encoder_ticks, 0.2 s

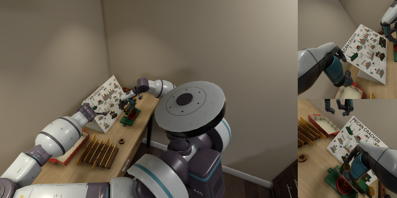R joints 77 56 -45 121 66 -74 16, 667 -188 161, 2 0 -100, 80 61 2, 17, tips 19 33 153, 26 84 154, 9 56 87. L joints 119 52 -92 123 43 -56 59, 730 80 233, 33 -7 -94, -84 43 -32, 23, tips 24 -28 133, 25 -89 136, 9 -54 93. Torso joints 454. Base. Camera -61 406 1011, 51 -59 -63, -73 -68 6
2929,2682,1538,3421,2800,1206,2234,17,19,33,153,26,84,154,9,56,87,3402,2643,997,3447,2539,1409,2716,23,24,-28,133,25,-89,136,9,-54,93,454,0,0,2048

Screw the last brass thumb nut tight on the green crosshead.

2929,2682,1538,3421,2800,1206,2234,7,3,40,153,42,76,154,9,56,87,3402,2642,997,3447,2539,1409,2716,23,24,-28,133,25,-89,135,9,-55,92,454,0,0,2048
